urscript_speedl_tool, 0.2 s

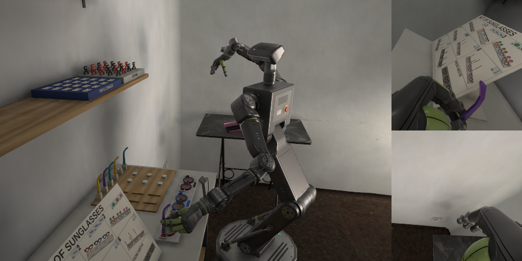R 159 329 2025, 0 100 0, -77 0 64, 96, tips 15 -12 123, 21 106 124, 4 106 125, -13 107 122, -28 104 102. L -103 701 926, -94 33 8, 8 -2 100, 0, tips 15 -39 124, 24 -52 125, 6 -53 125, -10 -43 56, -22 -41 51. Base. Camera 782, 0 34 94, 100 -1 0

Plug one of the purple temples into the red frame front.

speedl(in_tool([0.001, 0.002, 0.001, 0.00, 0.00, 0.00]), a=5) # right
rq_move(0) # right
set_thumb([0.000, 0.000, 0.000]) # right
set_index([0.000, 0.000, 0.000]) # right
set_middle([0.000, 0.000, 0.000]) # right
set_ring([0.000, 0.000, 0.000]) # right
set_little([0.000, 0.000, 0.000]) # right
speedl(in_tool([-0.030, 0.005, 0.015, 0.00, 0.00, 0.00]), a=5) # left
rq_move(253) # left
set_thumb([0.000, 0.000, 0.000]) # left
set_index([0.000, 0.000, 0.000]) # left
set_middle([0.000, 0.000, 0.000]) # left
set_ring([0.000, 0.000, 0.000]) # left
set_little([0.000, 0.000, 0.000]) # left
set_base([0.000, 0.000, 0.00])
